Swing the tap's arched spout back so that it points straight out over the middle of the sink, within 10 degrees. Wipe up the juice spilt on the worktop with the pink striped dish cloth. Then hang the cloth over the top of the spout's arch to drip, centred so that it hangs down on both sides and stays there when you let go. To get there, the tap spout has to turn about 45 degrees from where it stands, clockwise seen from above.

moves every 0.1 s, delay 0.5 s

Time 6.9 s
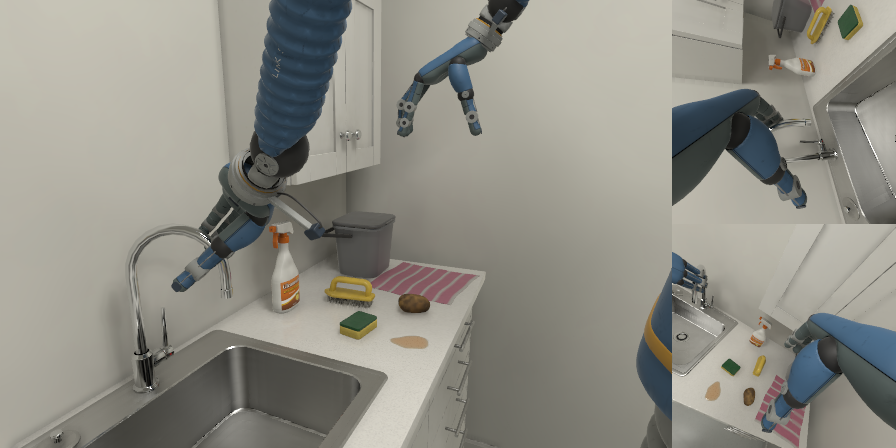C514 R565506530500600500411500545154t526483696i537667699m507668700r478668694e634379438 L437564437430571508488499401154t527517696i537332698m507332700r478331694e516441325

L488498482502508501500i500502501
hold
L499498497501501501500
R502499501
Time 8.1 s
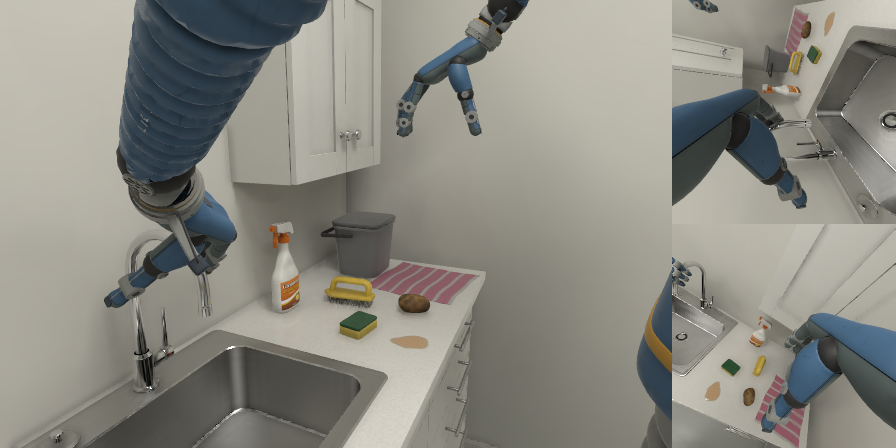C514 R565506530500600500411500545154t526483696i537667699m507668700r478668694e634380438 L427564422437571532455500411154t526517696i537334699m507332700r478331694e512470293

R519554531t500511500i500487500m500488500r500488500e484515564 L542455487
R520559534500502500500t500512500i500488500m500488500r500488500 L541452474499500499500
R521562535501502500500t500512500i500488500m500488500r500488500 L534454461499499499500
R521563536501503500500t500510500i500488500m500488500r500488500 L525459449
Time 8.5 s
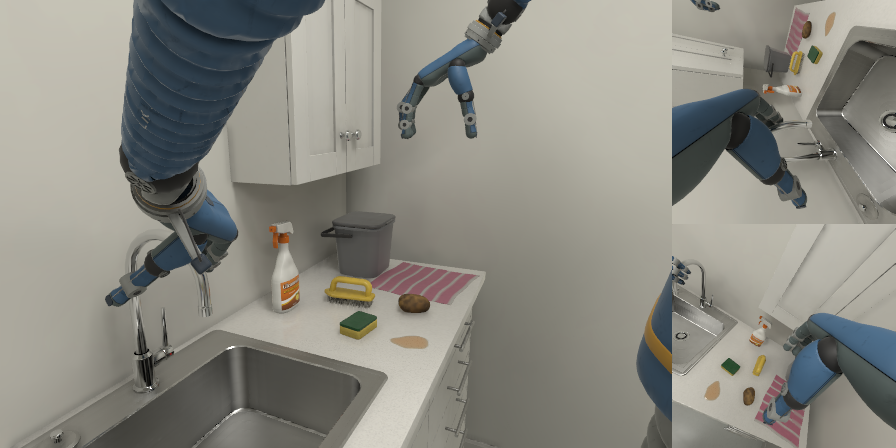C514 R565509532501600500411500545133t527495698i537652700m507655700r478655694e637378446 L430562422437570532455500411154t526517696i536334699m507332700r478331694e513465292

R521564535t500510500i500488500m500488500r500488500e469540560 L515465440499498498500
R521564536501503501500t500510500i500488500m500488500r500488500e467544557 L508470435499497498500
R521564536502503501500t500510500i500489500m500488500r500488500e466549554 L503473432499497498500
R521564537502503500500t500510500i500495500m500495500r500495500e465553550 L502474432498496498500
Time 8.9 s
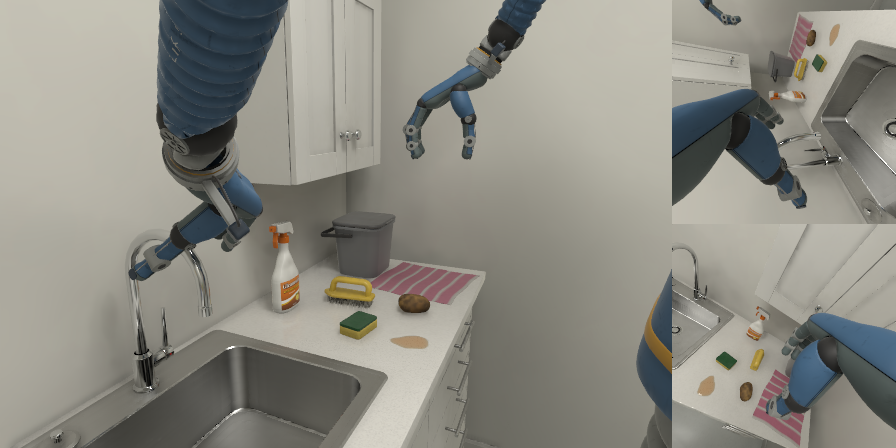C514 R570526541500600499412501547101t527510698i537636700m507638700r478639694e633382466 L442549418436569532455500410154t526517696i536335699m507332700r478331694e518449282

R522564537502503500500t500510500i500497500m500495500r500495500e466557547 L502475432498496499500
R522563537502503500500t500503500i500496500e469560546 L502475432498496499500
R522564537i500499500e474562545 L502475431498495499500
R521563537502503501500t500504499i500498499e478564544 L501474431
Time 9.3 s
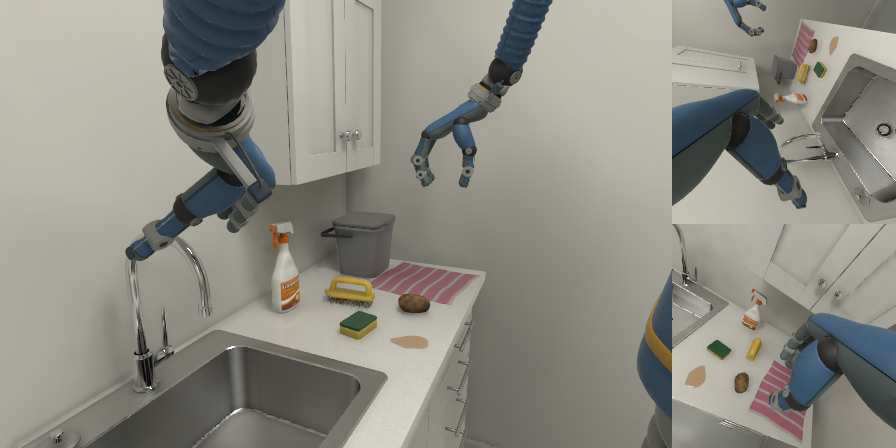C514 R576546552500600498413501549072t527523698i537620700m507622700r478623694e625394484 L447538399435569531457501409154t526517696i536335699m507332700r478331694e528443264

R521564537502503501500t501514498i500494499m500496499 L501474431498495499500
R521563537502503500500t500501500i500500501m500499500 L501474431498495499500
R521563537502503500500t499497501i500503501 L501474431498495499500e532523463
R520562536 L502474432498495498500e529541464
